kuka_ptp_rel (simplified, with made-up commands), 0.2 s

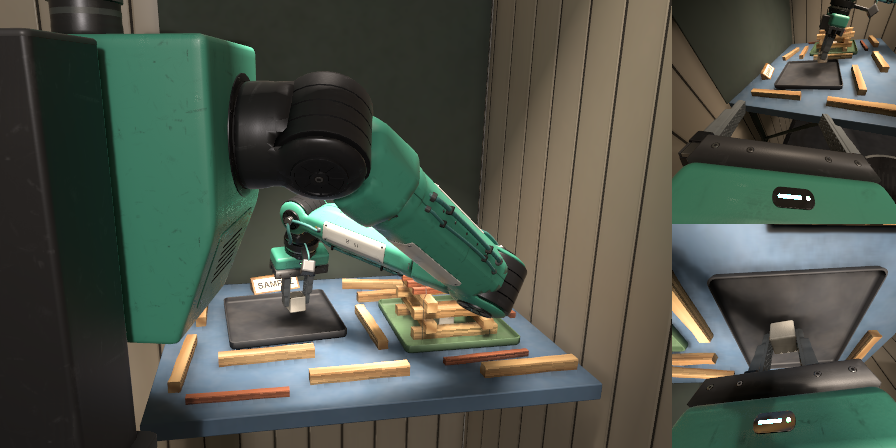R joints 40 38 -58 115 -136 87 34, 527 -141 70, 26 13 -96, -45 89 0, 33. L joints -23 50 -4 121 111 -30 88, 447 243 113, 57 -79 -24, -81 -49 -30, 110. Torso joints 712. Base. Camera -540 -314 510, 96 8 -25, 8 -100 0

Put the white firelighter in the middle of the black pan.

R: PTP_REL {A1 0.99, A2 -5.04, A3 -0.56, A4 -5.42, A5 -2.53, A6 0.47, A7 3.53}
R: GRIP(28.7)
L: PTP_REL {A1 -0.05, A2 0.02, A3 0.01, A4 0.07, A5 -0.04, A6 0.05, A7 0.02}
